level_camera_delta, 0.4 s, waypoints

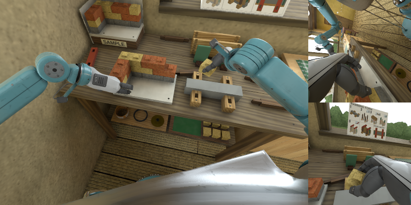R 223 393 428, -37 87 32, 65 0 76, 46, tips 15 15 125, 20 76 125, 3 76 125. L -137 424 334, 12 85 52, -98 0 22, 64, tips 15 -7 125, 21 -86 126, 4 -86 126. Base. Camera 546, 0 84 54, 100 0 0

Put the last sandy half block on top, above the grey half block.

R394497543500457500485t502537489i500475493m501485495 L500500500500500500501t500500500i500500500m500501500
